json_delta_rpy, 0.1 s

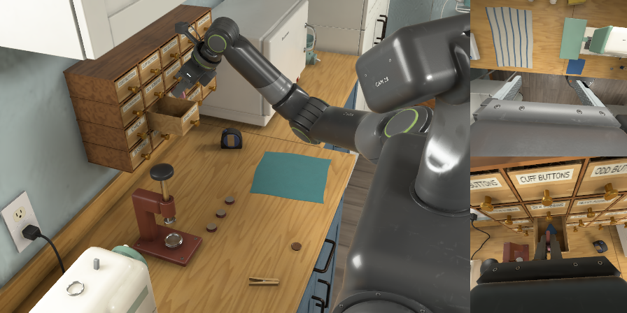R 682 -416 357, 63 0 -78, 0 -100 0, 6. L 470 642 528, 0 0 -100, 0 -100 0, 110. Camera 96 499 925, 35 -73 -59, -91 -40 -4

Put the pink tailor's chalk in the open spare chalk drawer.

{"right": {"position": {"x": 1.9, "y": -1.0, "z": -2.6}, "rotation": {"roll": 0.0, "pitch": 1.1, "yaw": 0.0}, "grip": 0.00}}
